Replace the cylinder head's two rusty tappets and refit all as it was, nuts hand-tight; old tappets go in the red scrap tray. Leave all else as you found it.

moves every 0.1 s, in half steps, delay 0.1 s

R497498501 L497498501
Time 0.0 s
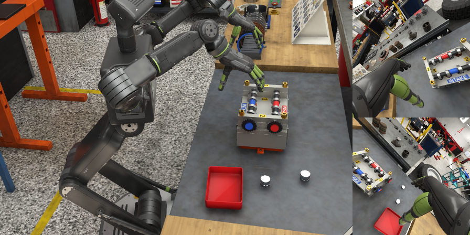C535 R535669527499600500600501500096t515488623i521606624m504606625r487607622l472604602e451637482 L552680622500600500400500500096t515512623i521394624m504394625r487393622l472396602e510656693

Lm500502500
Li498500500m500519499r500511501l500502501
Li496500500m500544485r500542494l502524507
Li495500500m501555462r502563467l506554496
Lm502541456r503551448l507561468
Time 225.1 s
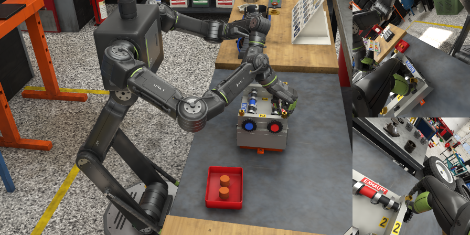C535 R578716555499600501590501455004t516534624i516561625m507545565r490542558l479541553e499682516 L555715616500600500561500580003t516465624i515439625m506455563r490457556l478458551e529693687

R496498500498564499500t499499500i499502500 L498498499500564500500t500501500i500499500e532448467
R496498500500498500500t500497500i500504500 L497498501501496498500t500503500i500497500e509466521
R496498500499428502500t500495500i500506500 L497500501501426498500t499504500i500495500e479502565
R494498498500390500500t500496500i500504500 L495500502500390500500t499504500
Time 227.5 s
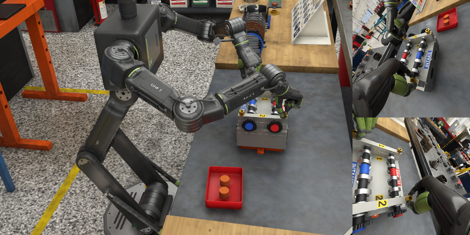C535 R578716555499600500586501551003t515534624i516560625m506543566r490540559l479540553e492679507 L555715616500600500466500594003t515466623i517440625m506456567r490460559l479460554e520696703

R496498500498596499500t505506499i501493498r500501498 L497498501500594500500t501488496i501513495m500500497l500499498
R497498501497598501500t503504499i501494498m500501498r500501499l500501499 L499498502500598500500t501490497i502512496r500499498
R497498501499604502500t501506498i501490497 L499498502500604500500t501489497m500499498r500499499l500499498
R497498501498614499500t501509497i502487496m500501499r499502499 L499498502500612500500t501485495i503517494
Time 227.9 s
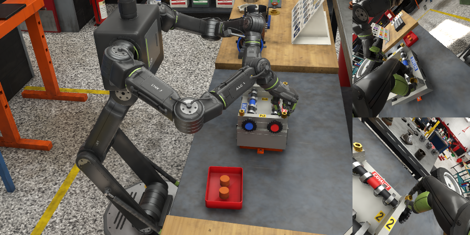C535 R578716555498600501598502482004t518534624i515562625m506544563r490541557l478541551e495680511 L555715616500600500537500593004t516466624i516439625m507456564r490459557l478459552e526693694

R497498501498604499500t500504499i501494498r500501500e550498569 L500498500498602499500t500492498i501509498l500499500
R497498501497576501500t500500501i500501500m500499501r500499500 L498498499498576499500t500501500i500501500m500501501r500501501l500501501e531464448
R497496501497518501500t501498500i500503500 L497498501501518498500t500503500i500498500l500501501e514464501
R496498500498446499500t501496500i500505500 L497498501501444498500t499504500i500496500
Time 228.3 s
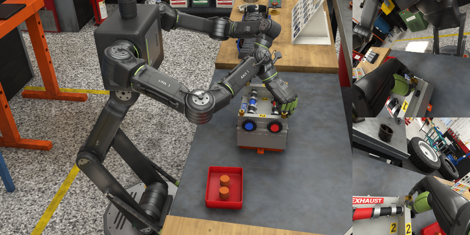C535 R578716555499600501577502436006t517532625i515563625m506544564r490541557l478541551e502680520 L555715616500600500577500564006t516468624i516438626m507456564r490460558l478459552e532686685

R494498498500400500500t500494500i500505500m500500502r500500502l500499502 L497498501500398500500t499504500i500496500
R494498498500386500500t498495500m500498504r500498503l500498504 L496498500500384500500
R498496499501388498500m500500506r500499506l500499503e464484449 L496498500500388500500t500502500
R501498498503398499500t498498500m500500506r500500504l501498503 L498498499498400499500t500502500m500500505r500500503l500500503
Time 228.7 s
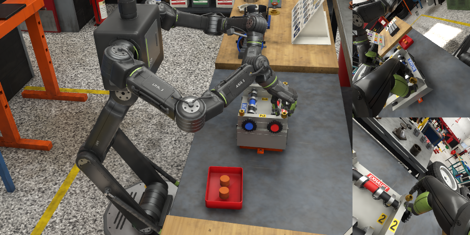C535 R577716555498600500600502508013t517527624i515568625m506542568r490539560l478540555e493679508 L554715616500600501510499599012t515472624i516434626m507456564r490460558l478460552e524689702

R501496498503406499500m500502504r500500503l501498503 L496498499498408499500i500499500m500500506r500500504l501501503e469536518
R500498500503410499500m500501504r500500502l501499503 L496498499500412500500m500500506r500501504e471562487
R499496497501412498500m500500502r500500502 L498498499500412500500t500501501m500500502r500499504l501502503e480556475
R498498499501412498500t499505500i499495500m500500502r500501503l500501502 L498498499500410500500t500496501i500505500m500500505r500500505l500501505
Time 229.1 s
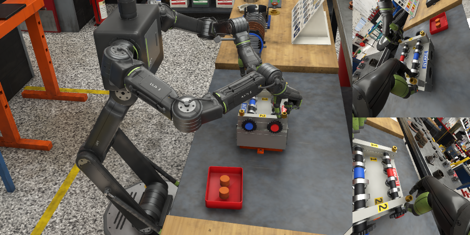C535 R578716555499600500573501568015t516526624i515568625m506543573r490540564l479538558e494677508 L554715616500600500447500585014t515473624i516433626m507457570r490460562l479461555e519698702

R498498499501410498500i500495500 L498498499500410500500t500496500l500500504
R497498501501410498500t500505500i500495500 L498498499500412500500t500494500i500506500
R497496501501418498500t500502499i500497499 L497498501502418501500t501484495i502515495m500500499r500500499l501499500
R497498501500434500500t502518494i503481494m500500499r500500498l500500499 L497498501502432501500t503470487i505529486m500500497r500500497l501500498
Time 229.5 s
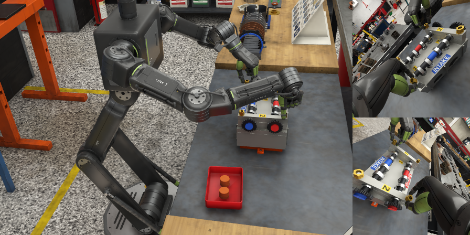C535 R578716555500600501518499598007t515531624i515563625m507544574r490541566l479539559e504674520 L555715616500600499406500535004t515467624i516439625m507457574r490460566l479461559e520703692

R497498501500464500500t501504499i501495499m500500501r500499500l501500500 L496498499502464501500t503473489i505526488l501500497
R496498500498512499500t502521492i504478491m500500498r500500498l500500499 L496496500503512499500t503481493i503519493m500500497r500500497
R496496500498548499500t504538480i507464479m500500497r500500497l500500497 L496496500501550498500t504479492i504520492m500500497r500500497l501500497
R494498498500564500500t505543475i508461475l501500497 L496498500500564500500t503481493i503518493m500500497r500500497
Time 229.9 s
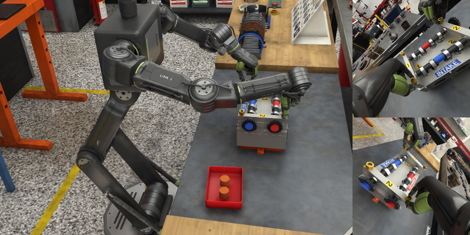C535 R578716555500600500519500598003t514534623i516559624m507544572r490540564l479539558e504674520 L555716616500600500407500536003t515466624i517440625m507457570r491460562l479461556e521703692

R496498499500572500500t507539479i508463478m500500497r500500497e455516439 L496498499499572502500t502485495i501515494m500500497r500500497l500500498
R498496499500582500500t508536482i506466481m500500497r500500497l501501498 L496498499499584502500t503488496i500513495m500500497r499500497l500500498
R498498499500590500500t509530487i505471486m500500497l500500498 L497498501498590499500t502490497i501511496m500500497l500500498
R496498500500592500500t508524491i503478491m500500497r499500497l500500498e470516471 L497498501498590499500t502491497m500500497r500499498l500499498
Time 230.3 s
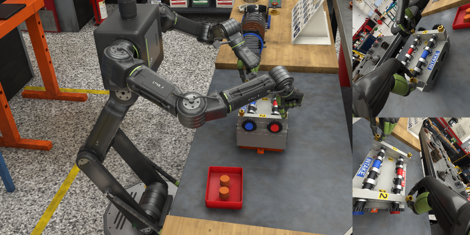C535 R578716555499600500570500571002t512534623i517559624m507544568r491540560l479540555e494677508 L554716616500600500443500582003t515466624i516439625m507457566r490461559l479461553e519698702

R496498500500590500500t507518494i502483494m500500497l500500498e484526492 L497498501500590500500t502488496i502514495m500500497e515472506
R497498501500590500500t506511497i499488496m500500497r500501497l500501498 L498498499500590500500t502484494i503518493m500499498r500499499l500499499e524468492
R496498505500596500500t507506499i495491497m500500497l500501498 L497498501498594499500t503480492i504521491r499499499l500499499
R497498501499600502500t506505499i499494498m500501498 L497496501497598501500t502478491i504523490m500499499
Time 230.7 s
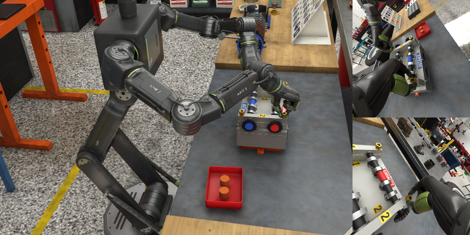C535 R578716555500600500599500511003t515534624i516561625m507544564r490541557l479540552e493680508 L555716616500600500507500600003t516466623i516439625m507456564r490459557l479459552e523692701

R497500501499608502500t504503499i500496499r499502499l500501499 L498496499500608500500t503476490i505525489r500499499l500499499
R497500501499612502500t501502499i500497499m500501500r499501500l500501500 L498496499500612500500t502481493i502521492
R496498500498592499500t499501500i500499500m500500501r500500501 L497496501498592499500t502493498i498509497
R495498502497564501500t499500500i500501500m500499500r501499500l500499500 L497496501498562499500t501501500i500499500m500500501r500500501l500501501e525476452
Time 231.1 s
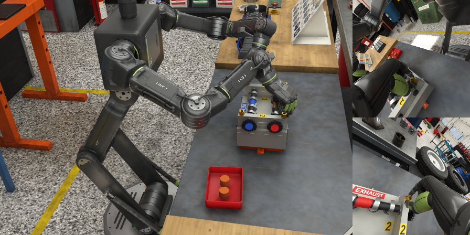C535 R578716555500600501581501441006t517532624i515562625m507545564r490542557l478541552e501682519 L555715616499600499573501568004t515466624i518439625m507455563r490459556l478458551e531688686

R496498500499534502500t499498500i500503500m500499500 L497496501501534498500t501503500i499497500
R496498500499512502500t500496500i500504500 Lt501504500i500496500
Rt500493500i500505500m500499504r500499504l500500502
R497498501t500495500i500503500l501499505 Lt500503500
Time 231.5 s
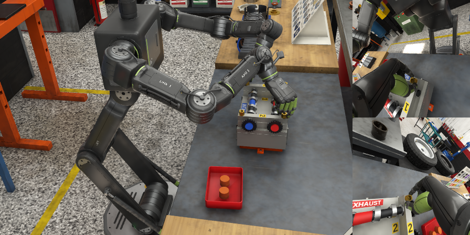C535 R578716555499600500571501429011t516529624i515566626m507544565r491541558l478540552e503682523 L555715616500600500583500556010t516470624i517435625m507455564r490459557l478459552e533686683

Lt500503500i499499500m500501505r500501504l501501503
Rm500500503r499501504 Li499499500m499500506
R500498500r499500504l500500502 L496500499t500503501i499498500m499500506
R500498500r499500504 L496500499t499502501m500500502r500500502l500500502
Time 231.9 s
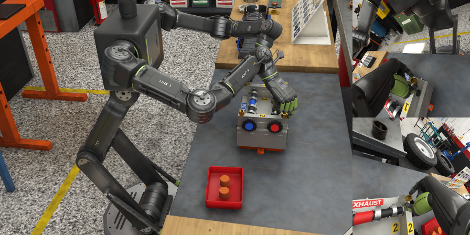C535 R578716555499600500571501429014t516526624i515568626m507543569r490541563l479539557e503682523 L555715616500600500583500556013t516473624i516433625m506456569r490460561l479460555e533686683

Rt499500500m499500502r500500502l500500502 Li499499500m500500502r500500502
Rr500500502 Lm500500502l500500502
Rm500500502l500500502 Lr500500502l500500502
Rm500500502 Lm500500502r500500502
R498498499500478500500m500500502 L497498501500480500500m500500502r500500502l500500502
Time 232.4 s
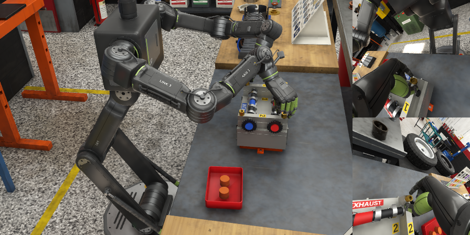C535 R578716555499600500571501429014t515526624i515568626m506543571r490540566l478539559e503682523 L555716616500600500583500556015t515474625i515432625m506456572r490460564l478461558e533686683

R498498499500432500500m500500502 L497498501500436500500r500500502
R496498499502396501500m500501502e453496428 L497498501500402500500m500500502
R494498500503386499500 L496498500500392500500
R496496499503388499500e461486446 L496496500500394500500
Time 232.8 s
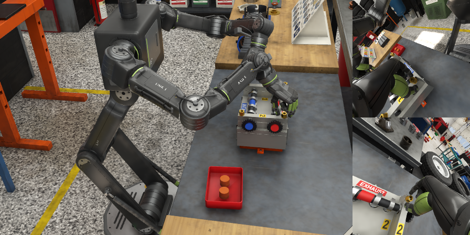C535 R578716555498600500599502486015t515526624i515568626m506543574r490540566l478539560e495681511 L555716616500600500535500594015t515474625i515432625m506456574r490460566l478461559e527690696

R498496499503398499500 L496498499500404500500
R501494498503404499500 L498498499498410499500
R500498500503408499500 L498498499498414499500e478522517
R500498500503408499500 L497498501499414502500
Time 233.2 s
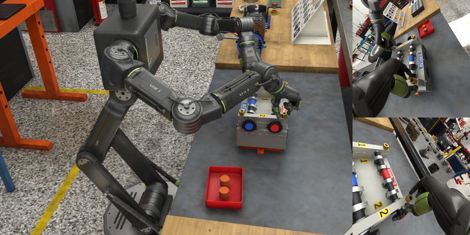C535 R578716555498600500583501555015t515526624i515568626m506543574r490540566l478539560e493679507 L555716616501600500468500595015t515474625i515432625m506456574r490460566l478461559e521692705

R498496499501408498500t500505500i500495500 L496498499499414502500t500494500i500505500
R498496499501410498500 L498498499500416500500
R497496501501412498500i500494500 L498498499500418500500t500494500i500505500
R497498501501418498500t500504500 L498498499500426500500t500496499i500504499
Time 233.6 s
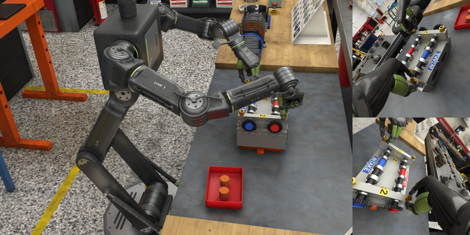C535 R578716555500600500532500595008t515530624i516563626m506543574r490540566l478539560e501676517 L554716616500600499419500558007t515469625i515436625m506456575r490460566l478461559e521697700

R498498499501432498500t501508498i501490497m500500499r500500499l501500499 L498498499501442498500t502482494i503518494m500500498r500500498l501500499
R498498499500460500500t502523492i504476490m500500497r500500497l501500498 L498498499503470499500t504469486i506530486m500500497r500500497l501500497
R496498500498506499500t503531486i506468484l501500497 L498496499502512501500t504467484i506531484m500500497
R494496500498542499500t503528488i506472487m500500497r500500497e469520443 L497496501500544500500t505469486i506529486m500500497r500500497
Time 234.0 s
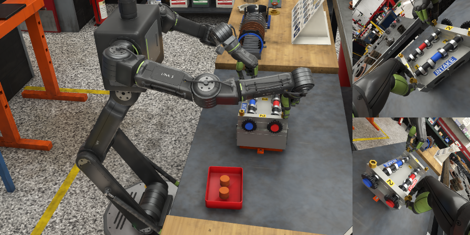C535 R579716555500600500505500600003t515533624i516559625m506544572r490540564l479539558e507672526 L555716616500600500408500540003t515465624i516440625m506456572r491460563l479460557e522698695

R494496498500558500500t503526489i505475489m500500497r500500497l501500497 L497496501500556500500t504472488i505526488m500500497r500500497l500500498
R496496499500564500500t504522491i504479491m500500497r500500497 L498498499500562500500t503477490i504523490m500500497l500499498
R496498500500576500500t503518494i503482493m500500497r500500497l500501498 L497498501500574500500t502481493i503519493m500500497r500500497l501499498
R496498500500588500500t503512496i502487495m500500497r500500497l500500498 L497498501498584499500t502484495i501515495m500500497l500499498
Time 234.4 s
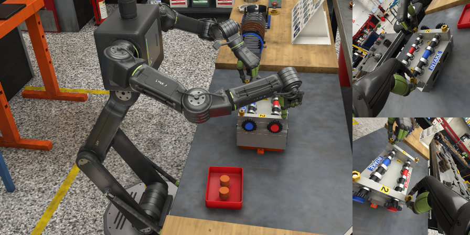C535 R579716555500600500550500586003t513534624i517559625m506544568r490540561l479540555e498677512 L555716616500600501436500577003t514465624i517440625m507456568r491460560l479460554e520694704

R496498500500592500500t504508498i500492497m500500497l500500498 L498498499498588499500t503488496i500512496m500500497r499499497l500499498e512458520
R496498500500594500500t504505498i501494498m500500497r500501497l500501498e476528484 L497498501499590502500t502490497i502510497m500500497l500500498e523450507
R497498503500594500500t504504499i501495499m500501498r500501498 L499498502499588502500t502493498i501506498m500500497l500499498
R497498501498596499500t504507498i502490497r500501499 L498498499498592499500t500493498r500499499
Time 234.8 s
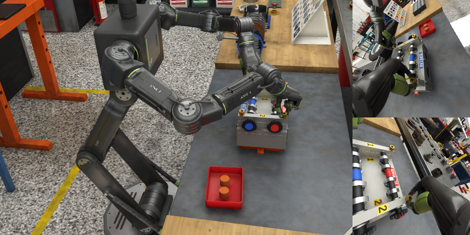C535 R578716555499600500593501536004t514533623i516561625m507544565r490541557l479541552e492681507 L555716616500600500496500600004t516466624i516439625m507456565r490459557l479459552e524687705

R497498501498598499500t503514496i502484495r500502500 L498498499498596499500t500492497i501509497m500499498
R497498501498606499500t503519494i503479492m500500499 L497498501500602500500t500488496i502512496r500499499
R499498502498614499500t502517494i503480492r500501499l500501499 L498498499500610500500t500485495i502514495
R499498502498602499500t501508498i501491497 L498498499498590499500t500493498i501507498
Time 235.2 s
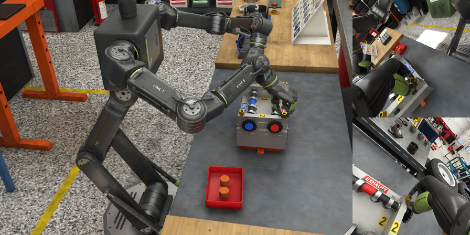C535 R578716555499600501592502461004t515534624i515560625m507545564r490542557l478541552e498683515 L555716616499600500566500575004t516466624i516439625m507455563r490458556l478458551e531685690

R497498503498576499500t500499500i500501500m500500501r500499500l500499500 L498496499498552499500t500501500i500499500m500501501
R497498503498516499500t501498500i500503500l500499501 L497498501501492498500t500503500i500497500r500500501
R497498501500442500500t501496500i500505500 L497498501503430499500t500505500i500495500e477508558
R496498499500398500500t501495500i500504500 L495498502503392499500
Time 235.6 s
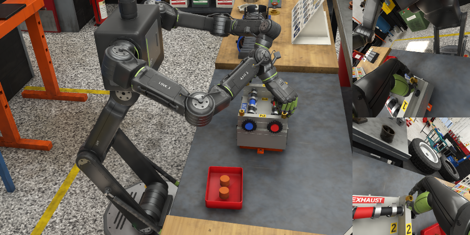C535 R578717555498600501587502450008t515531624i515564625m507545565r490541557l478541552e499683518 L555716616500600500565500576008t516469624i515436625m507456564r490458557l478458551e531685690

R494496498500386500500t500497500i500504500m500500501r500500501 L496498500500384500500t500503500
R496498499501388498500t500498500m500498504r500499502l501499504e467480448 L496498499498390499500t499503500m500501504r500500502l500501501
R501498496503398499500t500498500r500499506 L498498499498398499500m500500506l501502505
R501496496503406499500m500500506l500499502 L496498499500406500500i500499500m500500506r500501506l500501504e472530521
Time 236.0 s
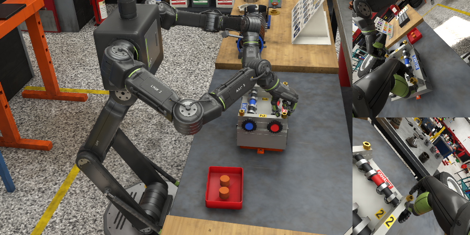C535 R578716555498600500596502528012t515528624i516567625m507543568r491541560l479540555e492680507 L555716616500600500490500600013t516473624i515433625m507457567r490458559l478459553e523686706

R501496498503408499500m500501505l500500502 L496498499500408500500m500500505r500501504l501502504e473564487
R501496498501408498500t500499501m500501504r500500502 L498498499500408500500m499500505l501502503e481564471
R498498499501408498500t500503501i500496500m499500503r500500503l501500504 L497498501500408500500t499496500i499503500r500501504l500501504
R497498501503410499500 L497498501500410500500l500500503
